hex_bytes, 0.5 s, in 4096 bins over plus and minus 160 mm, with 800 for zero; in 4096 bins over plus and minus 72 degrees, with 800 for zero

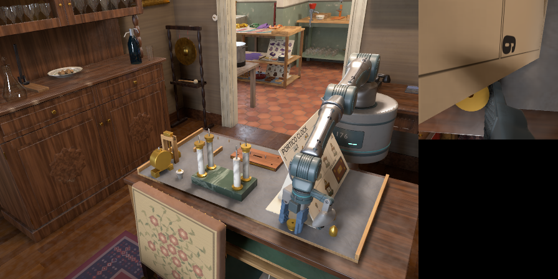R 251 771 819, -3 100 4, 65 5 -76, 46. Base. Camera 796, -3 45 89, 100 6 0

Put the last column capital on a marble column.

7F8803808801804800EDE800800800
